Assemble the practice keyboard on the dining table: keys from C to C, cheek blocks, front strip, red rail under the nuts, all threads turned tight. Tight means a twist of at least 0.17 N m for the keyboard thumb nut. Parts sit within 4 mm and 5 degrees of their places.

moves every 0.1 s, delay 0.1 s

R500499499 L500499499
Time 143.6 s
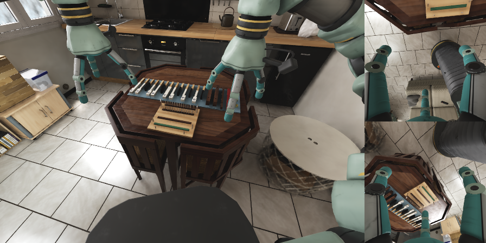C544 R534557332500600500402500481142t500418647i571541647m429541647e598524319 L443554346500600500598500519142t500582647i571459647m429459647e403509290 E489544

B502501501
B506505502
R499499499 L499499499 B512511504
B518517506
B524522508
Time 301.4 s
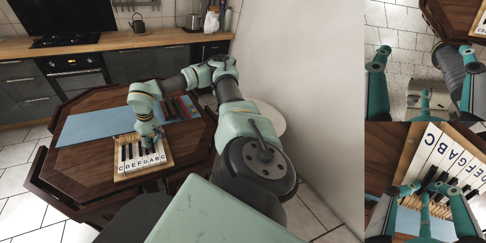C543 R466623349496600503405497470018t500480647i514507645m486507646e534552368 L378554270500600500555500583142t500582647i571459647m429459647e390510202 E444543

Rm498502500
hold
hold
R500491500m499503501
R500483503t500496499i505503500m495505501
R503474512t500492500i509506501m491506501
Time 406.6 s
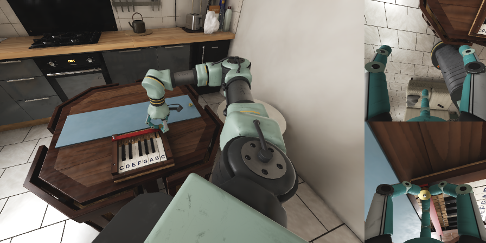C543 R475622369500600500446500416017t500482631i515508631m487509630e545553367 L378553270500600500555500583142t500582647i571459647m429459647e390509202 E444543

R500497500500528500500t500510494i486493490m510488491
R500497500500513500500
hold
Ri485495490m508487491
hold
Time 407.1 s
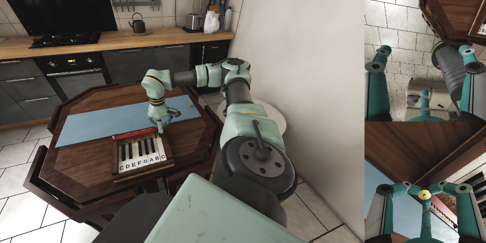C543 R475622369500600500421500438017t500482631i515506631m488510631e545554367 L378553270500600500555500583142t500582647i571459647m429459647e390509202 E444543

R501497499500501500500
R501497499500506500500t500509494i485496491m507487492
R501497500500512500500
R501497500500519500500
R501497500500524500500
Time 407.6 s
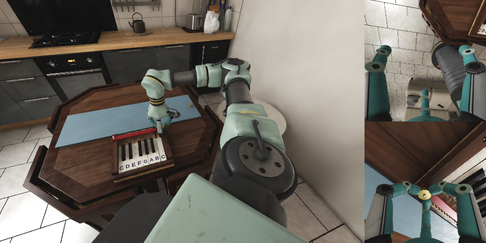C543 R475622369500600500416500446017t500482631i515507631m488510631e545555367 L378553270500600500555500583142t500582647i571459647m429459647e390509202 E444543

R501497500501524500500m506486492
R501498499501520500500
R501498499500512500500
Rm506485492
Ri486496491
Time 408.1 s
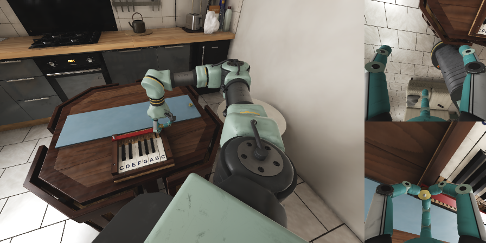C543 R475622369500600500404500472017t500482631i515507631m488510631e545556367 L378553270500600500555500583142t500582647i571459647m429459647e390509202 E444543

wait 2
R501497499500497500500t500505497i493498496m504494496
R501497499500493500500t500500501i499500500m501500500
R501497499500492500500t500499500i501501500m499500500
R501497499500493501500t500497500i502501500m497500500e499496501
Rt500496499i502501499m496501499
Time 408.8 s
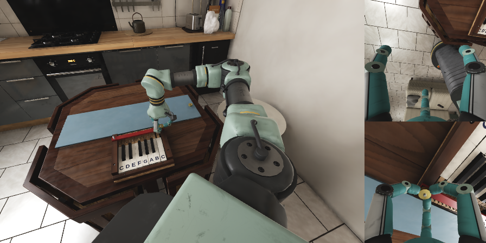C543 R475622369500600500406500466020t500480632i516508632m488511632e545555367 L378553270500600500555500583142t500582647i571459647m429459647e390509202 E444543

Ri502501499
Rm498501500
hold
Rt500500501i502502501m497500501
Rt500505502i498500502m501497502
Rt500505501i497499501m502496501
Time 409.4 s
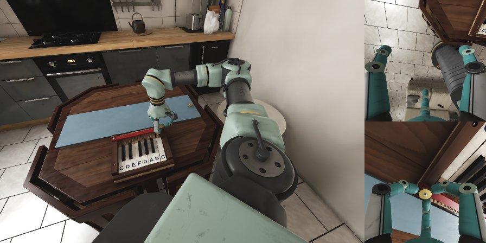C543 R475622369499600499407499463028t500477632i519510631m483512631e546555367 L378554270500600500555500583142t500582647i571459647m429459647e390509202 E444543

Rt500505501i496498501
Rt500500499i499500500m500499500
Rt500505496i493496495m507496495
Rt500511493i485492489m515491489
Rt500515490i481489484m519489484
R501498499t500512493i484491488m516490488
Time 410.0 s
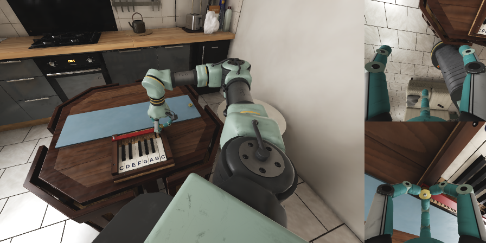C543 R475622369499600499407499463017t500483631i515509631m487509631e546555367 L378554270500600500555500583142t500582647i571459647m429459647e390509202 E444543

R501498499501501500500t500508495i489493492m510493492
R501498499501506500500i490494493m509493493
R501498499500513500500t500507496i491494494
R501498499500521500500m509493494
R501498499500528500500t500508495i489494492m510492492
R501498498500531500500t500509494i487494491m510490491
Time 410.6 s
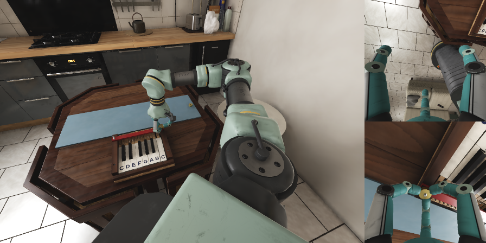C543 R475622370499600500403499476018t500482631i516508631m487510631e546555367 L378554270500600500555500583142t500582647i571459647m429459647e390509202 E444543

R501498498500532500500t500510494i485494490m511489490
R500498497500527500500i484496490m510489491
R500498497500522500500i483497490
R500498498500513500500m509488492
Rt500509495i485500492
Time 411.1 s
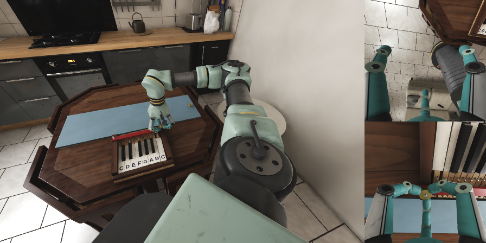C543 R475622369500600500402500519017t500483631i516504631m488511631e546556367 L378554270500600500555500583142t500582647i571459647m429459647e390509201 E444543

hold
Rt500508495i485502493m508487492
Rm507486492
Rt500506497i491498495m507493495
R500498499500500500500t500502499i496500499m502496499
R500497499500497500500t500499500i501500500m499500500
R500497499500487500500t500498500i501502500m498500500
R500498499500474500500t500497499i502502499m497501499
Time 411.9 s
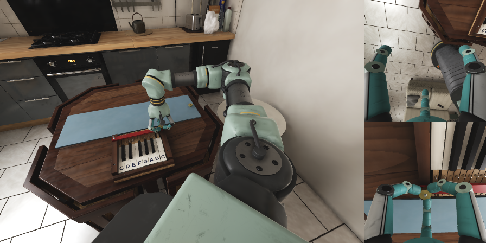C543 R475622369500600500403500523020t500482632i518503632m487512632e546556367 L378554270500600500555500583142t500582647i571459647m429459647e390509202 E444543

R500498499500459500500t500496499i503503499m497501499
R500498499500447500500t500496500i503505500m495501500e497494501 Le500501504
R500498498500441500500t500497501i501505501m495500501
R500498498500439500500t500501501i498503501m498498501
R500498498501438500500i498502501
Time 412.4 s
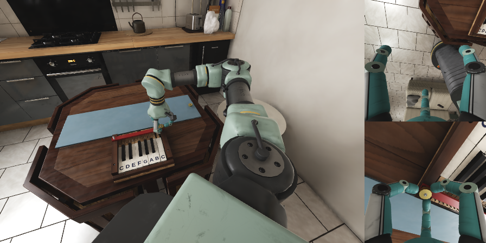C543 R475622369500600500408500460030t500477632i521509631m482513631e545555367 L378554270500600500555500583142t500582647i571459647m429459647e390509202 E444543

R500499498501438500500m500499501
R500499498500438500500
R500499498500440500500t500504500i497499500m503498500e496494500
R500498499500447500500i496498500m504497500
R501499498500459500500t500504500m504497500
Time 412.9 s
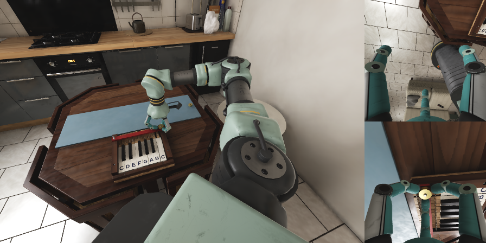C543 R475622369500600500480500402026t500479632i519510632m482511633e545553367 L378554270500600500555500583142t500582647i571459647m429459647e390509202 E444543

R500499498500476500500t500499500i499500500m500499500
R500499498500493500500t500504497i493496496m506496496
R500499499500509500500t500509494i488493491m512494491
R500499499500523500500t500511493i487492490m513493490
R500498499500537500500m512494492
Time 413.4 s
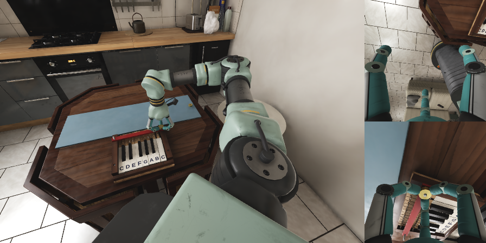C543 R475623369500600500514500401019t500482632i515509632m486508631e545552367 L378554270500600500555500583142t500582647i571459647m429459647e390509202 E444543

R501498499501547500500t500510494i485492490m512493491
R501497499501553500500t500512493i482493488m513490490
R500497499500553500500t500510494i483496489m511489490
R499497499500546501500t500510493i482498489m511486489e498501500 Le501501503
R499497499500536500500t500511493i481500489m510484489
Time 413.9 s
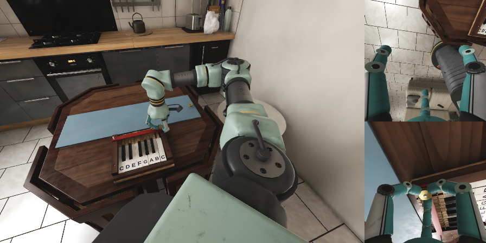C543 R475623369500600500447500415018t500483631i517502630m490513630e545555367 L378554270500600500555500583142t500582647i571459647m429459647e389509201 E444543

R500497499500522500500t500510493i480501489m508483490
Rt500510494i481502490m506482491
Ri481503490m505481491
Rm504481491
Ri484500491m504480491
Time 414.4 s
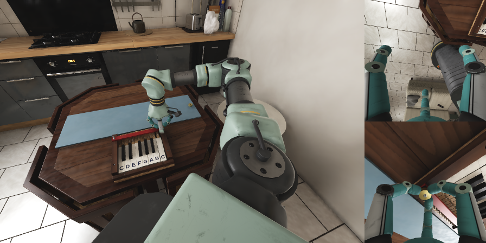C543 R475622369500600500423500437018t500482631i515505631m491514630e545554367 L378553270500600500555500583142t500582647i571459647m429459647e390509202 E444543

Rt500508495i490497494m505486493
R499498500500497500500t500503498i496499498m502496498
R499498500500494500500t500499500i501500500m500501500
R500497499500492500500t500498500i501501500m498501500
R500497499500493500500t500497500i501502500m496501500
Rt500496500i502502500m496501500
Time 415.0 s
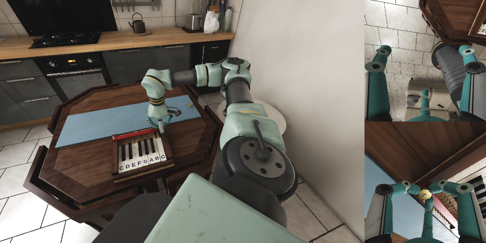C543 R475622369500600500427500432022t500480632i518506631m490515631e545554367 L378554270500600500555500583142t500582647i571459647m429459647e390509202 E444543

Ri503504500m493500501
Ri503505500m493498501
Ri501504501m494497502
Rt500500501m496498501
R501497499501499500500
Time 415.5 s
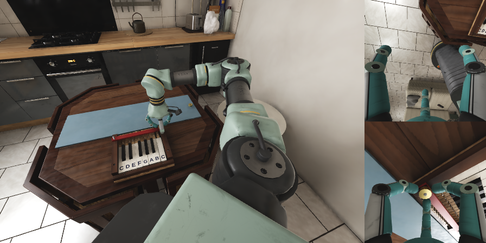C543 R475622369500600500429500430031t500476632i521511632m482513632e545554367 L378554270500600500555500583142t500582647i571459647m429459647e390509202 E444543

R501491500501495500500
R503485502500490500500t500499500i501500500m498500500
R509480512500484500500
R516481523500479500500m499500500
R525486536500477500500
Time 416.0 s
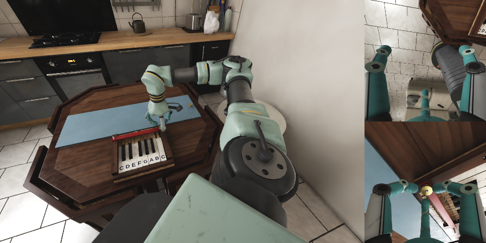C543 R476618371500600500437500422033t500476633i521512632m479512633e546552367 L378554270500600500555500583142t500582647i571459647m429459647e390509202 E444543

R530493544500476500500
R533498549500476500500
R533499551501475500500
R533498551501475500500
R533498550501475500500
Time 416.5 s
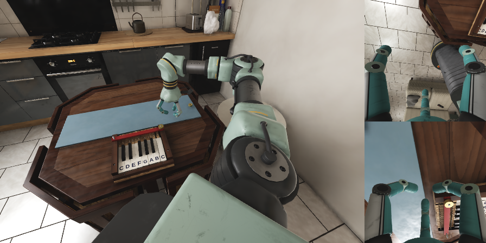C543 R489615391500600499470499405034t500475633i521512632m478512633e554552365 L378553270500600500555500583142t500582647i571459647m429459647e390509202 E444543

R533498550501475500500
R534499550501475500500
R533499550501476500500
R532501548501476500500e480497505
R527510541501475500500e476500506
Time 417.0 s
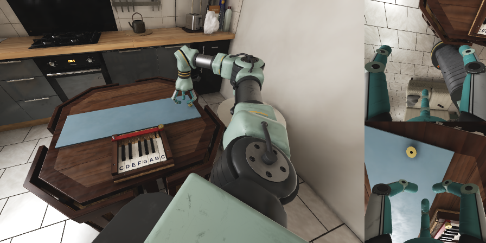C543 R504615415500600499508499400034t500475633i521512632m478512633e554552365 L378553270500600500555500583142t500582647i571459647m429459647e390509202 E444543

R521518531501476500500
R513523518501479500500
R506520507501484500500
R502513501501490500500
hold
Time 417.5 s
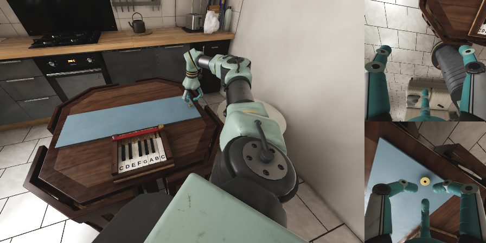C543 R512623428500600499541499409034t500475633i521512632m478512633e546553367 L378554270500600500555500583142t500582647i571459647m429459647e390509201 E444543

R500500498
R500499498
hold
hold
hold
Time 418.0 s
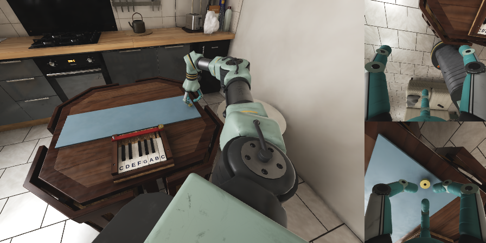C543 R512625428500600500544500410034t500475633i521512632m478512633e546554367 L378553270500600500555500583142t500582647i571459647m429459647e390509201 E444543

R501502498501497500500
R501507499501494500500
R502514499500491500500
R501518499500491500500
R501517498500493499500
R500513499
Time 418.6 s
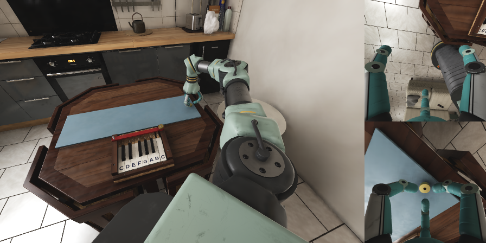C543 R512630428500600500552500415034t500475633i521512632m478512633e545556367 L378553270500600500555500583142t500582647i571459647m429459647e390509201 E444543

R501506499
hold
hold
Rt500505500i496498500m504498500
R500498498
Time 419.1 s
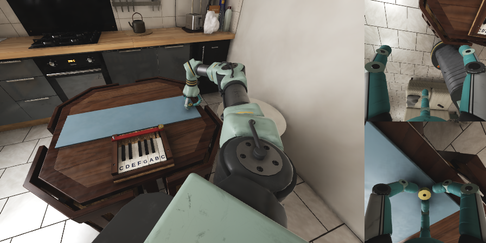C543 R513634429501600500555500416033t500475633i521512632m478512633e544558367 L378553270500600500555500583142t500582647i571459647m429459647e390509201 E444543

Rt500505500i496498500m504497500
Rt500503500i496498500m504497500
Rt500503500i496498500m504497500
Rt500499500i496498500m501500500
Rt500500499i498499499m503499498
Rt500504497i494496496m507496495
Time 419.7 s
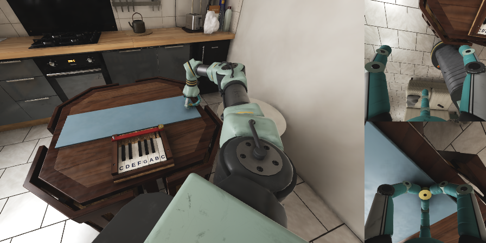C543 R513634429501600500555500416021t500481633i516509633m484509633e544558367 L378553270500600500555500583142t500582647i571459647m429459647e390509201 E444543

Rt500507496i492495494m510495494
Rm508495495
hold
hold
hold
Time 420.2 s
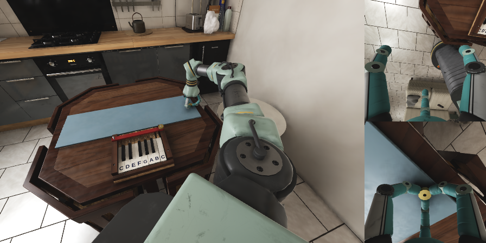C543 R513634429501600500555500416019t500482632i515508632m485508632e544558367 L378554270500600500555500583142t500582647i571459647m429459647e390509201 E444543

hold
R500497498
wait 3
R500495498
R500492498500499501500
R500486498500492501500
R499479497500483500500
R495466493501472500500
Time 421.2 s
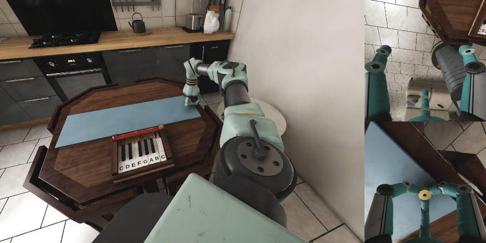C543 R512632428500600500557500418019t500482632i515508632m485508632e545557367 L378554270500600500555500583142t500582647i571459647m429459647e390509201 E444543

R488455487500465500500
R477454478500460500500
R467462470500459499500
R458476463500458499500m507495496
R455487460500458500500t500506496i492495494m508494495
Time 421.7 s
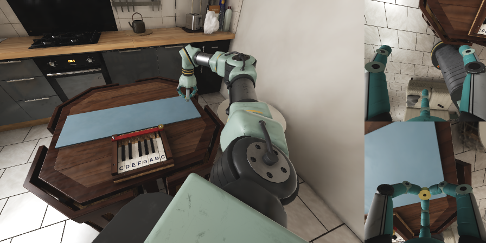C543 R505615422500600500591500459019t500482632i515508632m485508632e549550366 L378553270500600500555500583142t500582647i571459647m429459647e390509201 E444543

R453495458499458500500t500505497i493496495m507495496
R453497458500459500500t500506497i492495495m508495495e483493503
R452498458500459500500t500505497i493496496m507495496e477492504
R453498458500459500500
R453498458499459500500
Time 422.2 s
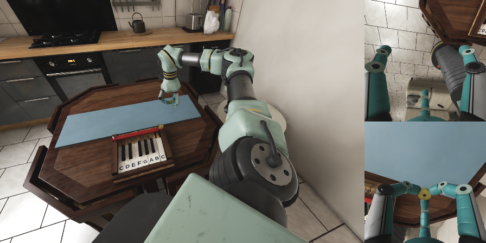C543 R484612404501600501597499523019t500482632i514508631m485508632e544547367 L378553270500600500555500583142t500582647i571459647m429459647e390509201 E444543

R453499458499459500500
R453499458499459500500
R453498458500459501500
R453498458500459501500
R453498458500459500500
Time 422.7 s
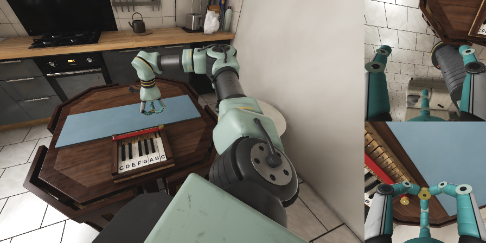C543 R463613385501600501563499578019t500482632i514508631m484508632e531544368 L378553270500600500555500583142t500582647i571459647m429459647e390509202 E444543

R452498458500458500500
R452498458500458500500i494495496m508496495
R453498458499459500500
R454498458499459500500
R457498461500459500500
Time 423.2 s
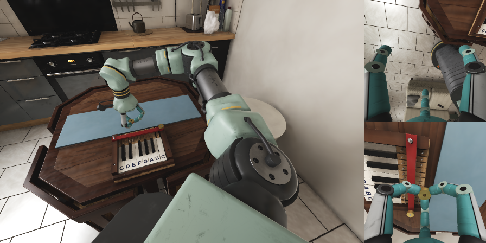C543 R441613366500600501502499600019t500482632i515508631m485508632e511541366 L378553270500600500555500583142t500582647i571459647m429459647e390509202 E444543

R462499466500460501500
R474503476500465501500
R485507486500473500500
R495507494500484500500
R499505498
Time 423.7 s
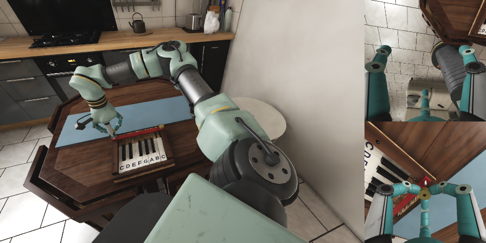C543 R426614353500600500446500584019t500481632i515508631m485508632e495540361 L379553270500600500555500583142t500582647i571459647m429459647e390509202 E444543

hold
hold
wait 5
R501499500
hold
hold
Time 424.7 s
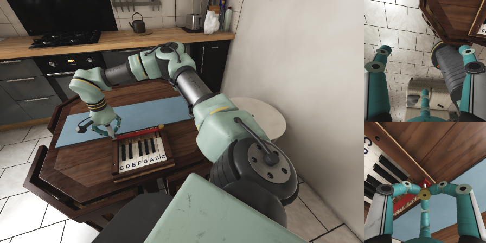C543 R425616353500600500441500581019t500481632i515508631m485508632e494541361 L379553270500600500555500583142t500582647i571459647m429459647e390509202 E444543

R501499499
Ri494495496m507494495
hold
R501499499500498500500
R501500499500487500500
R501501498500475500500
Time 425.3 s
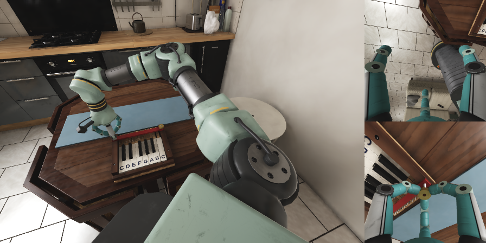C543 R426616353500600500440500580019t500481632i515507631m485507632e494541361 L379553270500600500555500583142t500582647i571459647m429459647e390509202 E444543

R500502498500467500500
R500502498500466500500
R500502499500477500500t500507496i493495495m508495494
R501501499500489500500i493495496m508495495
R501502499t500506497i494496497m507496496
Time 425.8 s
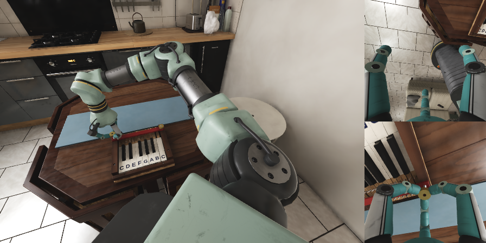C543 R425617353500600500412500548019t500481632i515507631m485507632e494541361 L379553270500600500555500583142t500582647i571459647m429459647e390509202 E444543

R501502499
R501503499i494496496
R500502499
R501502499
hold
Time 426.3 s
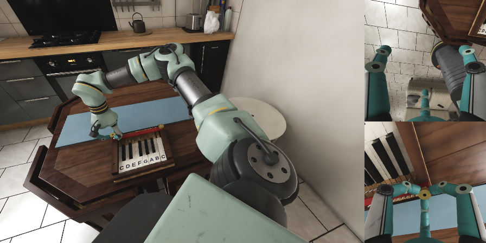C543 R426619353500600500412500547019t500481632i515508632m485508632e494542361 L379553270500600500555500583142t500582647i571459647m429459647e390509202 E444543

R501499499
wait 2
R501501499
R501503499
R501504499
R500504499500502500500
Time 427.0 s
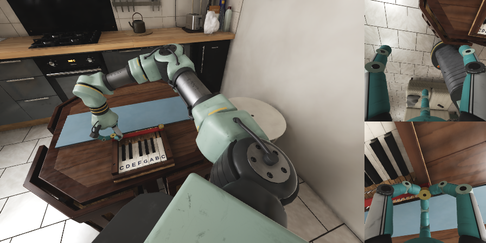C543 R426620353500600500412500547019t500481632i515508632m485508632e494542361 L379553270500600500555500583142t500582647i571459647m429459647e390509202 E444543

R500502499500513500500
R501500499500528500500
R501499499500546500500t500507496i492495495m507494495
R501500499500559500500i491494494m509493494
R501500499500567500500i492495495m507494495
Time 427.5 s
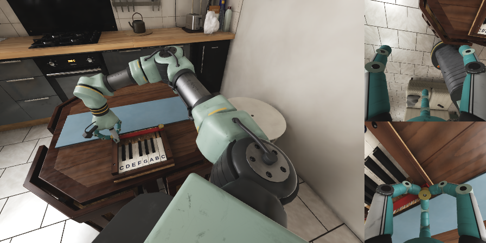C543 R425621353500600500437500577019t500482632i515507632m485508632e493544361 L379553270500600500555500583142t500582647i571459647m429459647e390509202 E444543

R501499499500569500500t500506497i493495496
R500499499500570500500t500507496i492495495m508494494
R500499499500570500500t500508496i491494494m509493494
R500499499501570500500t500508495i490494493m510493493
R499499499501569500500
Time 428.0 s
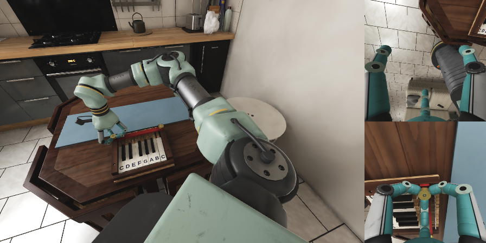C543 R426621353500600499539501592018t500482632i515507631m485507632e494548362 L378553270500600500555500583142t500582647i571459647m429459647e390509202 E444543

R499499499501569500500
R499499499500570500500
R499499500500570500500
R499499500500570500500
R499499500501569500500
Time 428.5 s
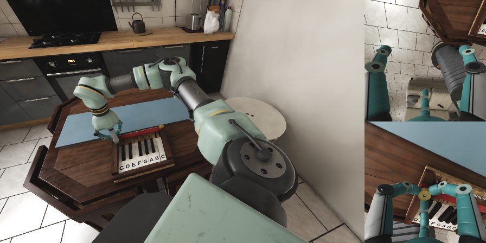C543 R426622352500600499600500508018t500482631i514508631m484507632e495552363 L378553270500600500555500583142t500582647i571459647m429459647e390509202 E444543

R499499500501570500500
R499499501501570500500
R500499501500570500500
R500499501500570500500
R500499501500570500500
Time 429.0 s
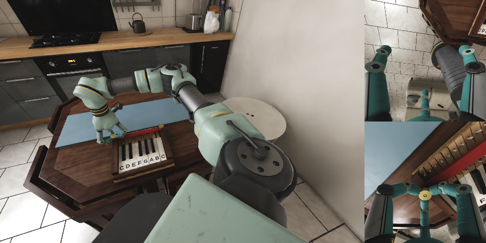C543 R426622352500600500553500415018t500482631i515508631m485507632e495557363 L378553270500600500555500583142t500582647i571459647m429459647e390509202 E444543

R500499501501570500500
R501499501501570500500
R501499501501570500500
R501499501500570500500
R501499500500570500500
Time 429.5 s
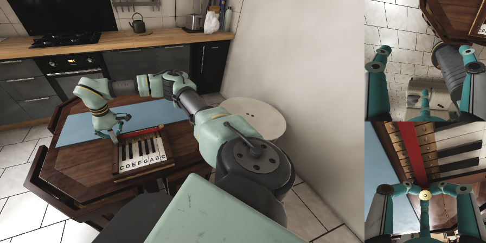C543 R426622352500600500449500414018t500482631i515508631m485507631e496562362 L379553270500600500555500583142t500582647i571459647m429459647e390509202 E444543

R501499500500568500500t500507496i490492493m511494493
R501499500500559500500
R501499500500546500500
R501499499500527500500
R501499499500512500500
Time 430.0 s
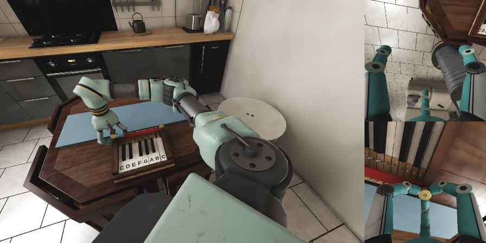C543 R425622353500600500401500488018t500482631i516507631m486508631e495568361 L379553270500600500555500583142t500582647i571459647m429459647e390509202 E444543

hold
Ri488494493
hold
Rt500506497i491496495m507495495
R501498499500499500500t500502499i497498498m503498498
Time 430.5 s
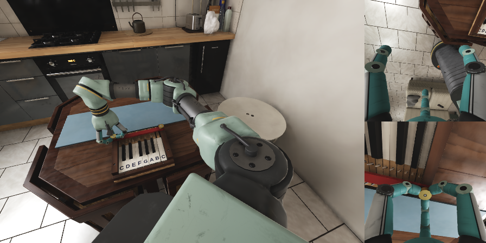C543 R425622353500600500400500494018t500482631i516507631m486508631e495569361 L379553270500600500555500583142t500582647i571459647m429459647e390509202 E444543

R500497498500496500500t500499500i501500500m499500500
R500497498500486500500t500498500i502500500m499501500
R500498498500473500500t500497500i503501500m498501500
R500498499500456501500t500496500i503501500m497502500
R500498499501444501500
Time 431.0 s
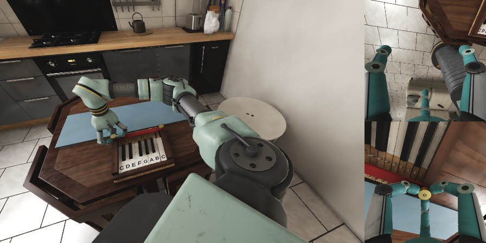C543 R425621352500600500404500472024t500479632i518508632m483509632e495568361 L379553270500600500555500583142t500582647i571459647m429459647e390509202 E444543

R500498499501437501500i502502500m497502500
R501498498500435500500
R501498499500434500500t500500501i501502501
R500498499500434500500
R501499499500434500500m499501501
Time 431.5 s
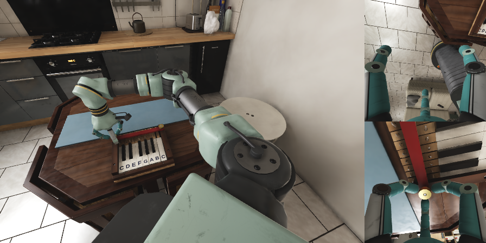C543 R425621352500600500471500404031t500476632i521511632m480511632e495562362 L379553270500600500555500583142t500582647i571459647m429459647e390509202 E444543

R501498498500435500500i500501500
R501498499500435500500
R501498499500434500500
R501498499500434500500
R501499499500434501500
